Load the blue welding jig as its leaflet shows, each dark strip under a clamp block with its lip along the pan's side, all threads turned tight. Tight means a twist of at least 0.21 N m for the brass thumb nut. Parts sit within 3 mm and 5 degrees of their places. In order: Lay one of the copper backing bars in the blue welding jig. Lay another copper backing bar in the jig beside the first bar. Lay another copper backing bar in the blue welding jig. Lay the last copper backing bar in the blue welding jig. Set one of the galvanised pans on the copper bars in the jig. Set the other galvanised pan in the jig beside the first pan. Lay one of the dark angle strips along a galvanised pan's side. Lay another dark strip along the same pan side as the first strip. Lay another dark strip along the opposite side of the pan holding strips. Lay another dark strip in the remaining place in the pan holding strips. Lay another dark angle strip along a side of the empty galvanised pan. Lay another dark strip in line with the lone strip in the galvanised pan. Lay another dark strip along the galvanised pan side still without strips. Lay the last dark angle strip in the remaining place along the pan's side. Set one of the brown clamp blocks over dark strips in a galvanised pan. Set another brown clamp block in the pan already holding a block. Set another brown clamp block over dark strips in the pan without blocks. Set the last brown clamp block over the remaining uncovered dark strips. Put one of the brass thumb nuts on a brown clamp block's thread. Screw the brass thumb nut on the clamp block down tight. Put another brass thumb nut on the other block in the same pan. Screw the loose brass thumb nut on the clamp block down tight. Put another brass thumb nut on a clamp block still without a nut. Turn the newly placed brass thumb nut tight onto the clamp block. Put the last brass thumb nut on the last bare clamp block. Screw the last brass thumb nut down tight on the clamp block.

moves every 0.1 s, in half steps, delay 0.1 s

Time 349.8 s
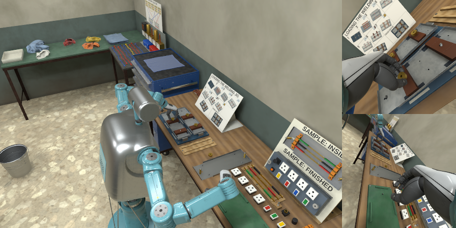C535 R552753452506597525520474594022t515529624i522565625m504565625e482729395 L491785637499600500402500480018t516471624i524438625m507437625e397732652

L500500500500590500500
L498500500500590500500
L500500500500592500500
L500500502500594500500e553480515
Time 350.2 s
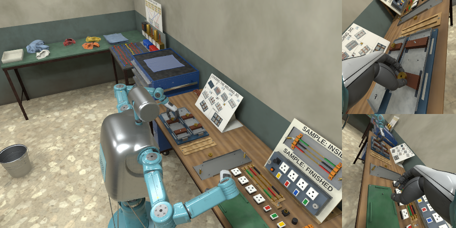C535 R552753452506597525520474594022t515529624i522565625m504565625e482729395 L491785637500600500410500544018t516471624i524438625m506437625e399732653

L500500502500604500500
L500500502500614500500e594468514
L500500500500620500500
L500500500502622500500
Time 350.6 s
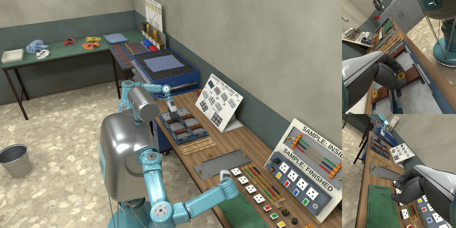C535 R552753452506597525520474595022t515529624i522565625m504565625e482729395 L491785637500600500469500595018t516471624i524438625m506437625e417726656

L500500500502622500500e612480491
L500500500502622502500
L500500500502624502500e600488479
L500502500500624502500e583490476
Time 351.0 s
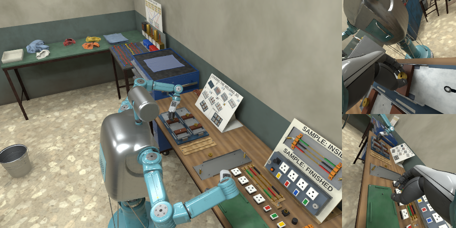C535 R552753452506597525520474595022t515529624i522565625m504565625e482730395 L490785637501600500554500584018t516471624i524438625m506437625e439723653

L500500500502622500500
L500500500502622500500e549486479
L500502500502612500500
L500500500502594502500t500470487e520484488
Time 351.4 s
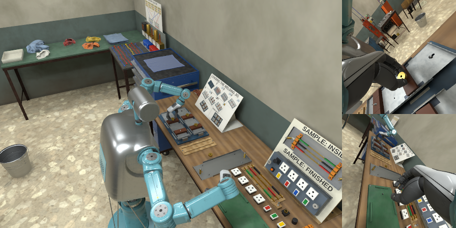C535 R552753452506597525520474595022t515529624i522565625m504565625e482730395 L491785637500600499599500515018t516471624i524438625m506437625e449721649

L500500500502560500500
L500500500502526500500
hold
hold
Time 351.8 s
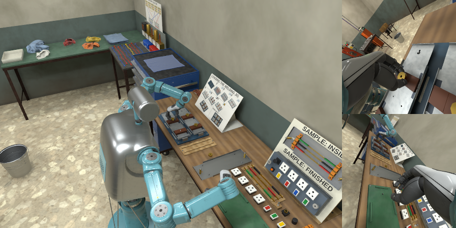C535 R552753452506597525520474595022t515529624i522565625m504565625e482729395 L491785637500600499599500488018t515471624i524439625m506437625e451719648

L500498498502496500500t500481494i498508497m499510496
L500498498502488500500t500497499i500501499m500502499
L500498498500476500500t500501500i500499500m500499500
L500498500500458498500t500501500i500499500m500499500
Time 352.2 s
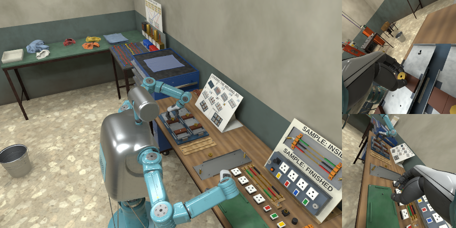C535 R552753452506597525520474595022t515529624i522565625m504565625e482729395 L490785637499600500600501497021t515473624i524437625m506436626e451720648

L500498500500430498500t500501500i500498500m500499500
L500500500500404500500t500502500i500498500m500498500e476510512
L500500500500390500500t501504500i500495500m500495499
L500500502500388500500t501504500i500495500e446506519
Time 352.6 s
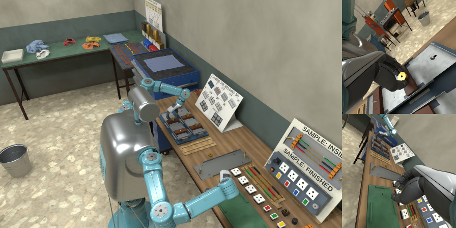C535 R552754452506597525520474594022t515529624i522565625m504565625e482730395 L491785637500600500583500557027t515475624i524434625m506433626e446722651

L498498502498388500500t500501500
L500500500500388500500
L500502500500388500500e408508518
L500500500500388500500
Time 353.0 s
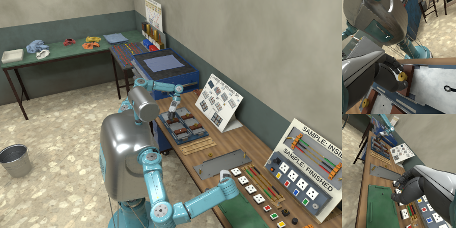C535 R552753452506597525520474594022t515529624i522565625m504565625e482729395 L491785637500600501515499599031t515476624i524430625m506430625e430724655

L498498500500388498500
L498500500500390498500
L500500500500390498500
L500500500500390498500
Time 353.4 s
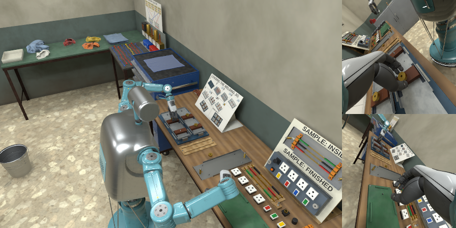C535 R552753452506597525520474594022t515529624i522565625m504565625e482729395 L491785637499600501439499579031t515476624i524430625m506430625e409728655

L500500498500398498500
L500500498500406498500
L500500498500410500500
L500500498500410500500
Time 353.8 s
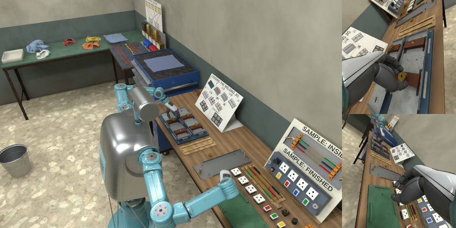C535 R552753452506597525520474594022t515529624i522565625m504565625e482729395 L490785637499600500402499520031t515476624i524430625m506430625e396732652

L500500498500410500500
L500498500500406498500
L502500502500402498500
L502500502500398498500e580470519
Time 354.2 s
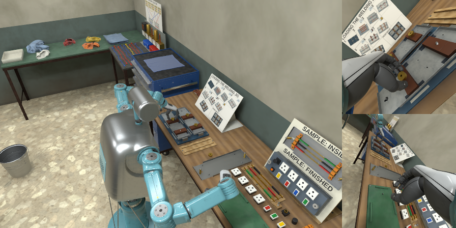C535 R552753452506597525520474595022t515529624i522565625m504565625e482729395 L490785637499600500411499454031t515476624i524430625m506430625e400731653

L502502500500392500500
L500500502502398502500
L500502500500410502500e609464500
L500500500500440502500
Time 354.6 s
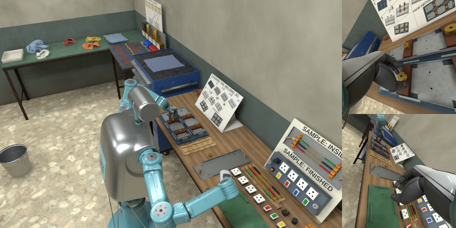C535 R552753452506597525520474595022t515529624i522565625m504565625e482730395 L491785637501600499463499407031t515476624i524430625m506430625e422724655

L500500500502474502500
hold
hold
hold
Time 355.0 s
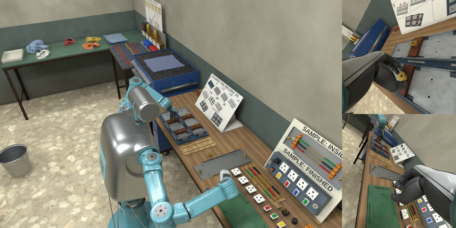C535 R552753452506597525520474594022t515529624i522565625m504565625e482730395 L491785637500600500474500404031t515476624i524430625m506430625e426722655

L500500500t500496500i500503500m500503500
Lt500495500i500504500m500504500
Li500504500m500504500
Lt500499500i499504500m500504500
Lt500501500i500504500m500504500
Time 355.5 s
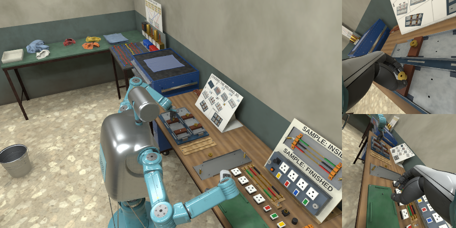C535 R552753452506597525520474594022t515529624i522565625m504565625e482730395 L491785637500600500474500404023t515473624i524435625m506435625e426722655

Li500505500m500504500
Lt500498500i500501500m500501500
Lt502484496i499506498m500505498
Lt503472491i498511496m499511495
Lt504467487i497515494m499514493
L500500500500514500500t504470488
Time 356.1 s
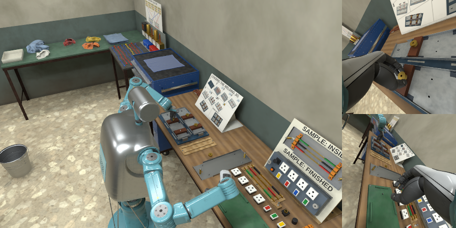C535 R552753452506597525520474594022t515529624i522565625m504565625e482730395 L490785637500600500473500404018t514470624i524437625m506437625e426722655

L500500502498556500500t504476492i498513496m500511496
L500500502498594500500t503478492i498513496m500510496
L500500500500608498500t503477492
L500500500500608498500t503473490i498515495m500512495
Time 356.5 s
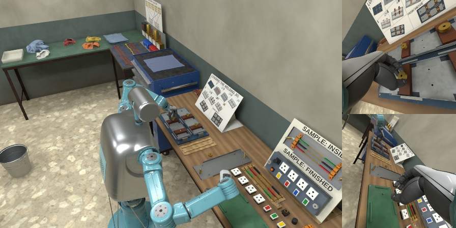C535 R552753452506597525520474594022t515529624i522565625m504565625e482730395 L490785637499600500426499432018t515470624i524436625m506438625e407728655

L500500500500602498500t503470488i498517494m500513494
L500500498500596498500t503469487i497518494m499514494
L502500498500592498500
L502500498502590500500
